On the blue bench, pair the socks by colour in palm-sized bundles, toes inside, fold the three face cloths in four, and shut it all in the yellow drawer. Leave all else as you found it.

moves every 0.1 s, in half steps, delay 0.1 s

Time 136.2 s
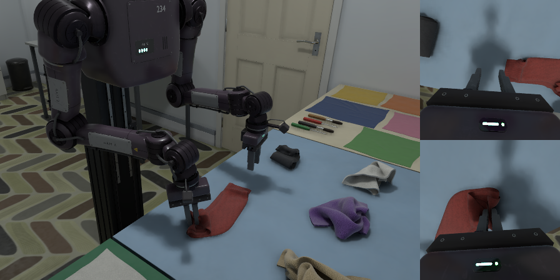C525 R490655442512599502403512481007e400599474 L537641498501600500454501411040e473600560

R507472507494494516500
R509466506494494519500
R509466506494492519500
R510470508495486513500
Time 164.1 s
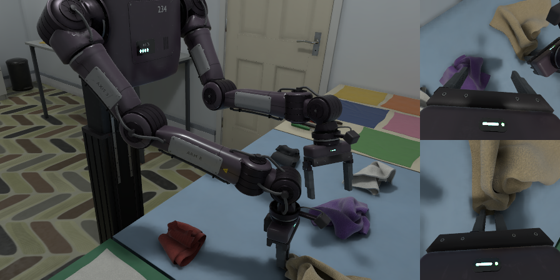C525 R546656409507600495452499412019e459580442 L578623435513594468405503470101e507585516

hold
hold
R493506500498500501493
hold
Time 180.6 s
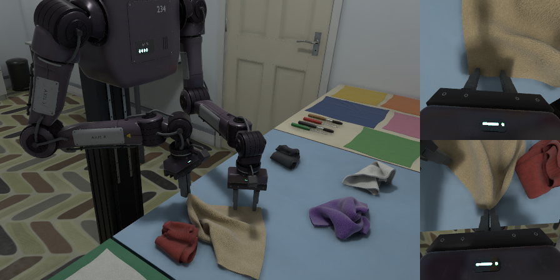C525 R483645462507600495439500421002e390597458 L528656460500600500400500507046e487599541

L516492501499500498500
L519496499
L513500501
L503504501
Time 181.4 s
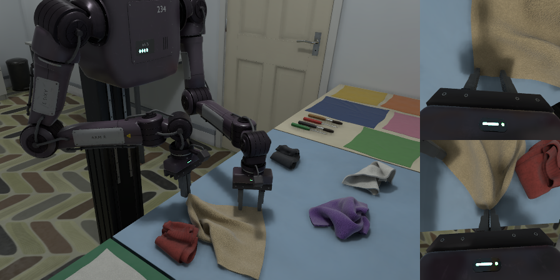C525 R483645462507600495439500421002e390597458 L532656460501600500400501507046e488599540

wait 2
L497504502500500500492
L497504502500500500490
L494504502
hold
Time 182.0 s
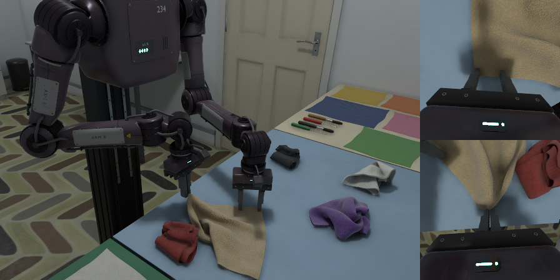C525 R483646462507600495439500421002e390597458 L531656460501600500400501507040e488599540

L495504503500500500490
L495504503500500500490
L495504503500500500496
L493504505500500500490
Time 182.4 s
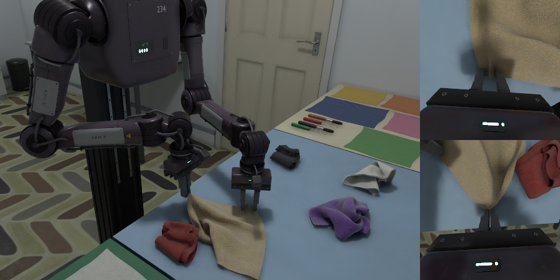C525 R483645462507600495439500421002e390597458 L531656460501600499400501507022e488599540

hold
L495504503502500499494
L494502502
L495502503500500500496
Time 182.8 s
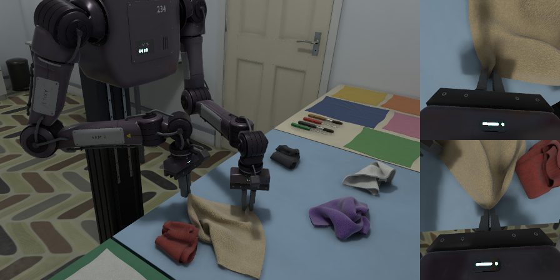C525 R483645462507600495439500421002e390597458 L530656460501600500400501507011e488599541

L495504503
L495504503
hold
L493504505
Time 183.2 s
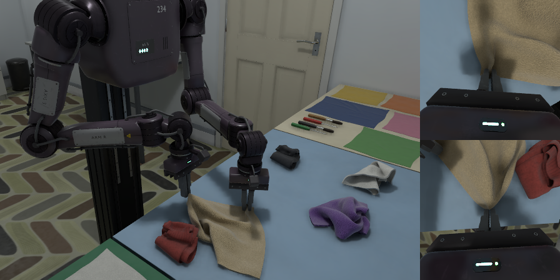C525 R483645462507600495439500421002e390597458 L529656460501600499400501507005e488599541

hold
hold
hold
R508486487497500495500 L507480503496490498500
R520472472493500490500 L515456504491480497500
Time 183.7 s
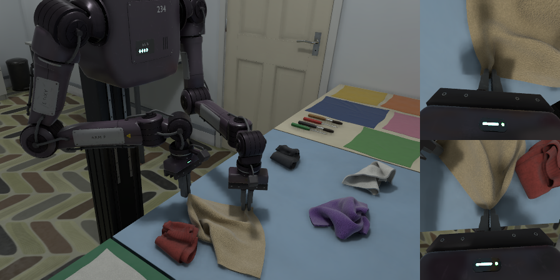C525 R483645462507600495439500421002e390597458 L529656460501600499400501507005e488599541

R525466469489500488500 L521444505488476493500
R525464469489500488500 L521444505488476493500
R525462469492502488500 L519444504488476493500
R527462469492502488500 L520444501488476493500
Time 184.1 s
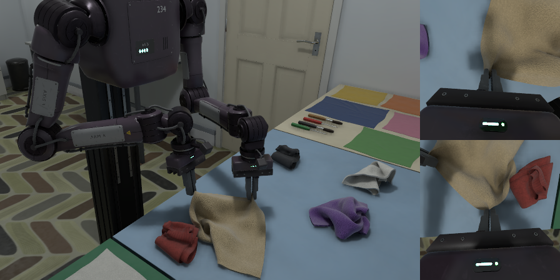C525 R489639455515598488439500421002e391597452 L533645461506599492401505490005e486600544

R530460470489500488500 L523444501488476493500
R531458471489500488500 L523444501488476493500
R533458470493500490500 L523444501488478493500
R534456472493500490500 L523444499487480492500
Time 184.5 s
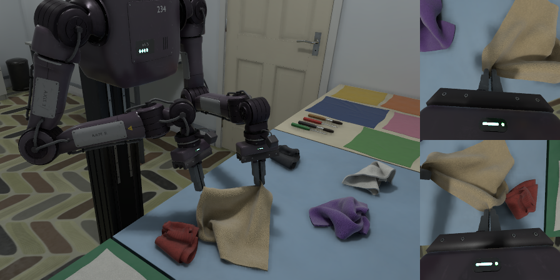C525 R496630448524595481439500421002e395597447 L538633461513598485405508471005e488600546

R535452474492500491500 L524442500486482493500
R537452472492500491500 L523442499486482493500
R537452470493500490500 L523442499486482493500
R537450470493500490500 L525444498486482493500
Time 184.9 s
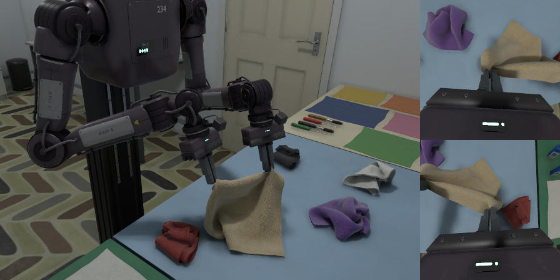C525 R504620441531592476439500421002e402597445 L543620461521595477411509456005e490600547

R537448470492500491500 L525444498487482495500
R539446469492500491500 L527442496487482495500
R539444469493500490500 L528440495486480493500
R540442470493500490500 L525442495486482493500
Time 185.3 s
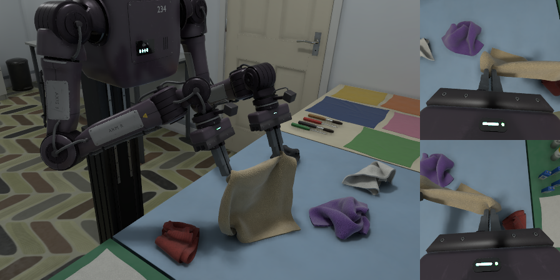C525 R513608434537588471439500421002e411598443 L549607460529591470418508443005e495599547

R541442467492500491500 L525442495486482493500
R541440467492500491500 L527442496486480493500
R542438466493500490500 L528440495486482493500
R544438465494500492500 L529440492486482493500
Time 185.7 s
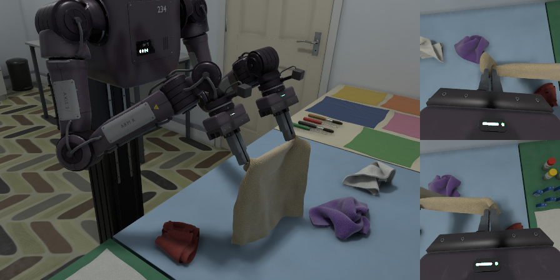C525 R522596427543584467439500421002e422596440 L556594458539586466428505431005e502597546

R544436465493500490500 L529442492486482493500
R541438467493500490500 L527446494487482495500
R523460480 L515464497492488496500
hold
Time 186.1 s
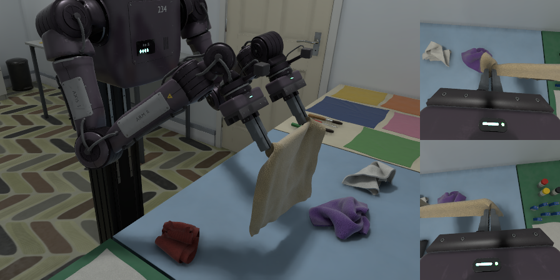C525 R533582419549579463439500420003e434593438 L562582456548580463438500422005e510594543

R496498501
hold
L499500503
L501502502500500500500
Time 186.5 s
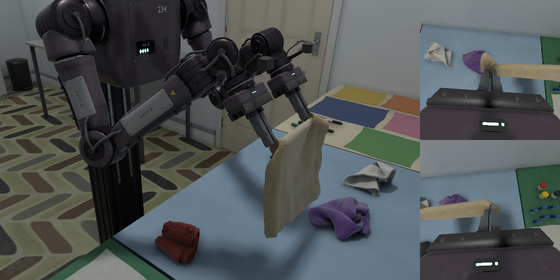C525 R534580418549579463439500420003e435593438 L563580456549579462439500421005e512593543

hold
hold
L498500504
hold
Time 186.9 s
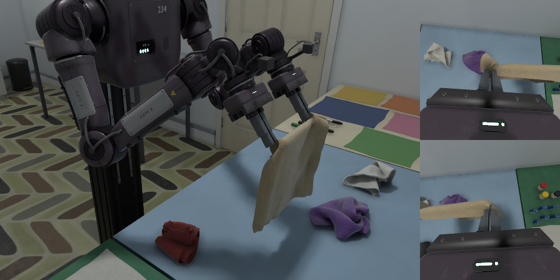C525 R534580418549579463439500420003e435593438 L563580456549579462439500421005e512593543

hold
hold
hold
hold
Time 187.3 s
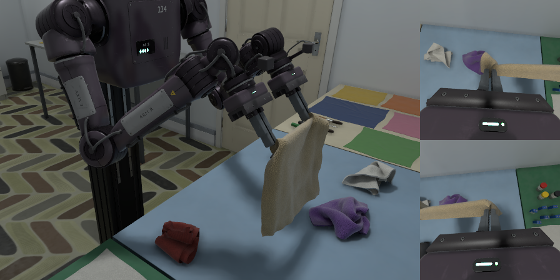C525 R534580418549579463439500420003e435593438 L563580456549579462439500421006e511593543

hold
hold
hold
hold
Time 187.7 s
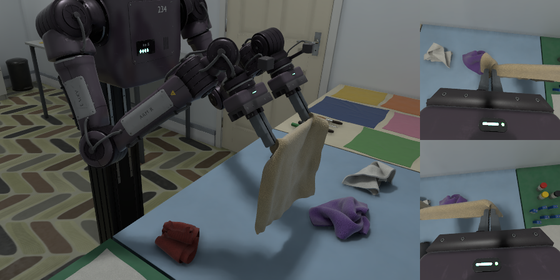C525 R534580418549579463439500420003e435593438 L563580456549579462439500421006e511593543

hold
hold
hold
hold
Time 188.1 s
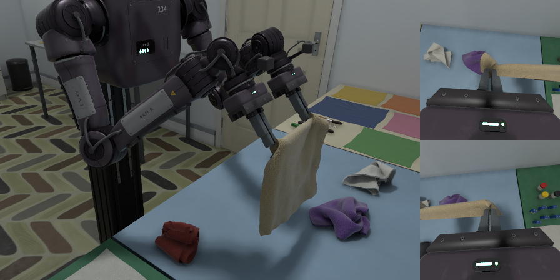C525 R534580418549579463439500420003e435593438 L563580456549579462439500421006e511593543

hold
hold
hold
hold
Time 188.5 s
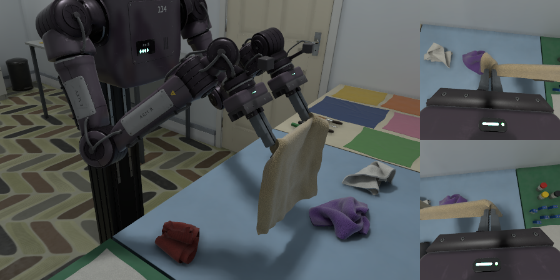C525 R534580418549579463439500420003e435593438 L563580456549579462439500421006e511593543

hold
hold
hold
hold
